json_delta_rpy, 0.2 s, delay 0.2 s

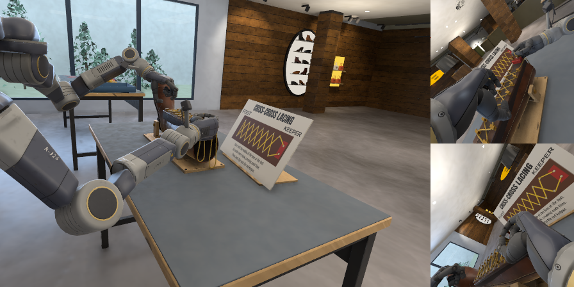R 611 198 205, 11 98 15, 99 -11 -2, 0, tips 18 39 106, 19 54 109, 6 45 62, -10 43 56, -22 41 51. L 513 375 217, 27 -21 -94, -74 58 -34, 22, tips 17 -21 106, 17 -72 108, 6 -44 75, -10 -40 66, -22 -39 59. Base. Camera 338 -706 391, 33 90 -29, 95 -32 8

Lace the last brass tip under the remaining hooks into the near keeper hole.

{"right": {"position": {"x": -0.2, "y": -0.7, "z": -5.6}, "rotation": {"roll": -1.1, "pitch": 0.3, "yaw": 0.0}}}
